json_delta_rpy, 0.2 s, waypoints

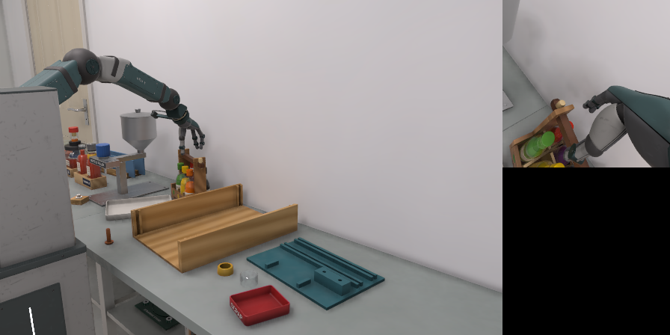R 258 -728 198, 1 -5 -100, 24 -97 5, 81, tips 15 -1 124, 24 94 128, 6 95 125. Base. Camera -1056 205 555, 70 -67 -26, -69 -72 0

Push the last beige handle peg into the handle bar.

{"arm": {"position": {"x": 0.4, "y": -0.4, "z": -11.0}, "thumb": {"thumb_x": 0.1, "thumb_y": -0.1, "thumb_z": 0.0}, "index": {"index_x": 0.8, "index_y": 4.5, "index_z": -1.9}, "middle": {"middle_x": -0.1, "middle_y": 0.2, "middle_z": 0.0}}}
